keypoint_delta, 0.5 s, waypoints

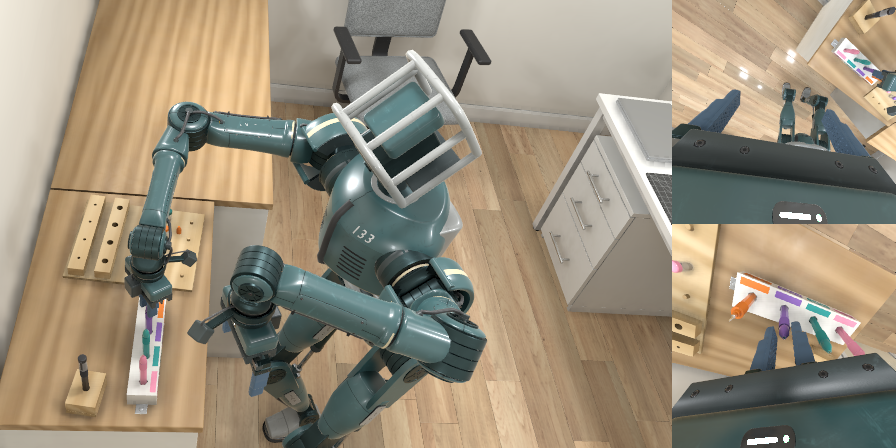R -156 1293 907, 0 100 0, 63 0 -78, 21. L 39 978 612, 0 100 0, -43 0 91, 110. Base. Camera 1428, 14 72 68, 98 -19 0

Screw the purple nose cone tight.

R501500500485500455512500544 L500500500 B500500500
